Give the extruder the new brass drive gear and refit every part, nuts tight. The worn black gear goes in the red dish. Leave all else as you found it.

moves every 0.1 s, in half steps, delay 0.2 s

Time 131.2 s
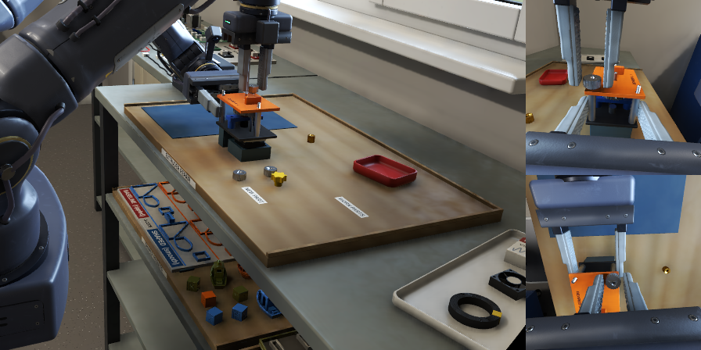C523 R500579519500600500592500539026e481516442 L494587514545513412411500455065e420520548

R499500498500622500500
R498498497500624500500
R498498497502624499500
R500498497502622499500e489494505
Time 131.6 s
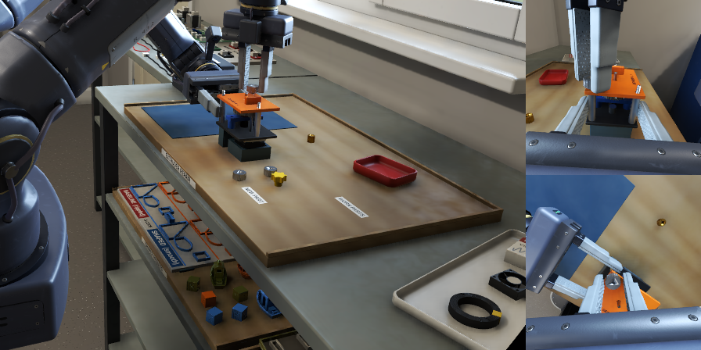C523 R500579519500600500582500443026e477513444 L494587514545513412411500455065e420520548

R500498497500620500500
R500498497500620500500
R499498498500620500500
R499498498500622500500
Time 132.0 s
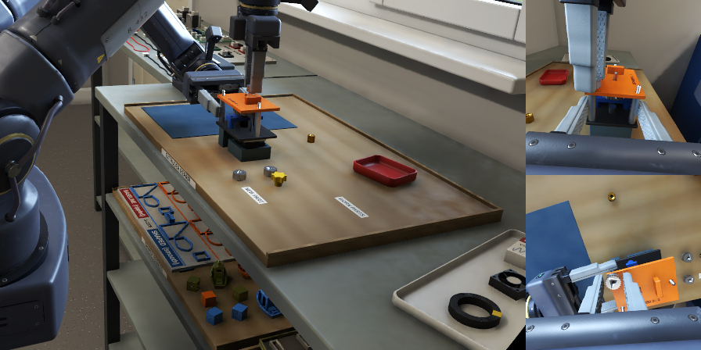C523 R500579519500600500506500400026e473511445 L494587514545513412411500455065e420520548

R498500497500620500500
R498498497502622499500
R499498498502620499500
R500498497500624500500e489498508
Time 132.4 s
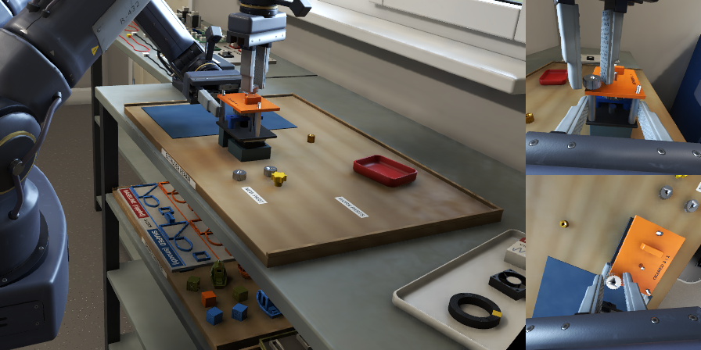C523 R500579519500600499434500425026e470510447 L494587514545513412411500455065e420520548

R500500497500616500474
R500498497500570500500
R498498497500526500500
hold
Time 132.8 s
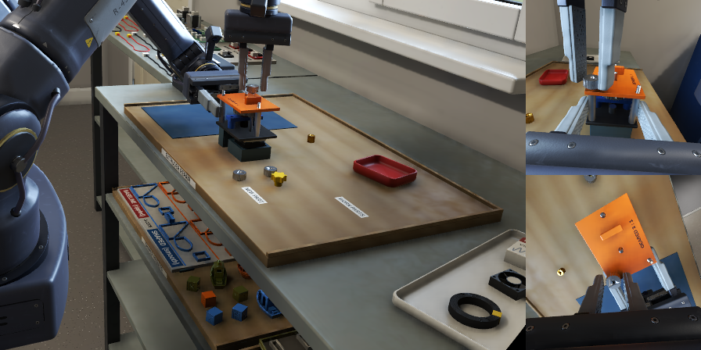C523 R500579519500600500400500503026e467508448 L494587514545513412411500455065e420520548

hold
hold
hold
hold
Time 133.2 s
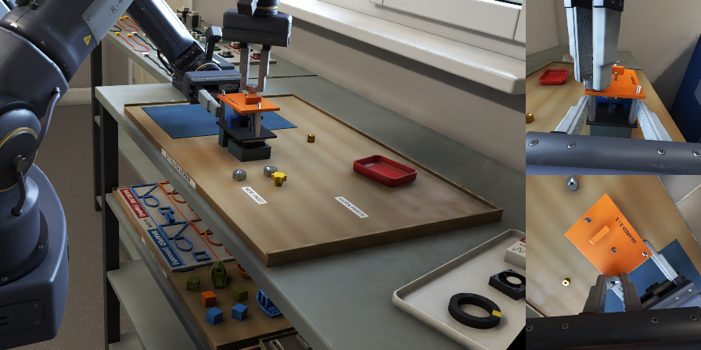C523 R500579519500600500401500515019e466508449 L494587514545513412411500455065e420520548

R499498498502450499500
R499498498502400499500
R499498498500380500500
R499498498500380500500
R499498498500378500500
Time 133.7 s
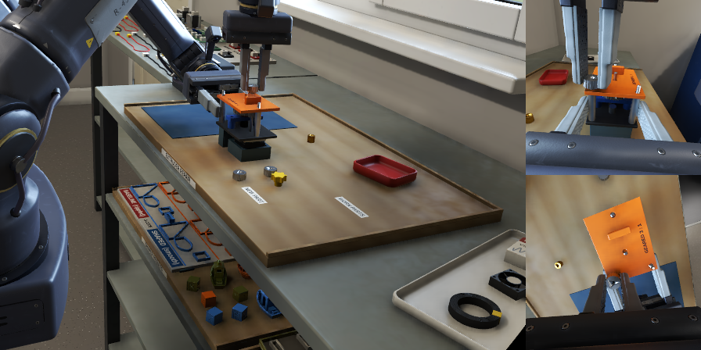C523 R500579519500600500405500469019e467508448 L494587514545513412411500455065e420520548

R499498498501378502500
R499498498501378502500
R499498498500376500500
R499498498500378500500e524516492
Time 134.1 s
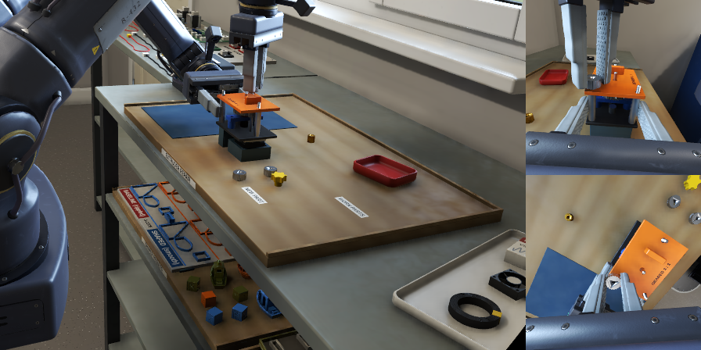C523 R500579519500600500466500406019e471510446 L494587514545513412411500455065e420520548

R498498497500380500500
R498498497500378500500
R498498497500380500500
R499498496498378501500
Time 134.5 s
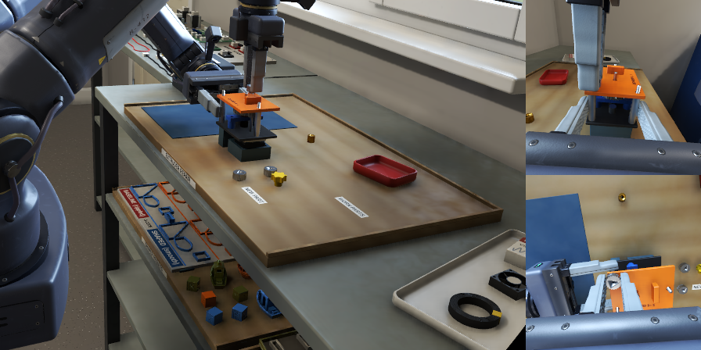C523 R500578519500600500552500415019e476512444 L494587514545513412411500455065e420520548

R499498496498378501500
R499498496500378500500
R499498496500380500500
R500498497500380500500
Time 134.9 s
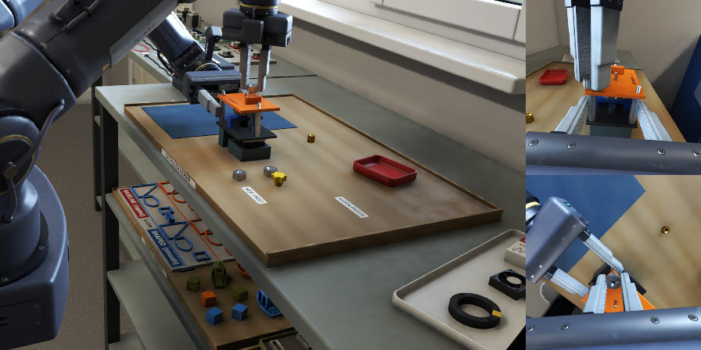C523 R500578519500600500599500488019e479514443 L494587514545513412411500455065e420520548

R500498497500378500500e519520499
R500498497500380500500
R500498497500378500500
R500498497500380500500
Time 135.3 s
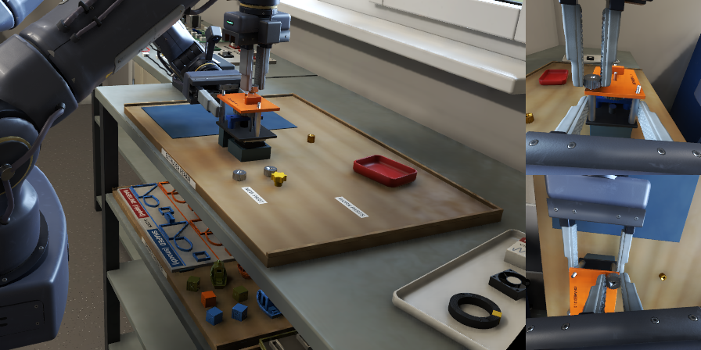C523 R500578519500600500571500570019e482516442 L494587514545513412411500455065e420520548

R500498497500380500500
R500498497500380500500
R500498497500380500500
R500498497500380500500e514518499
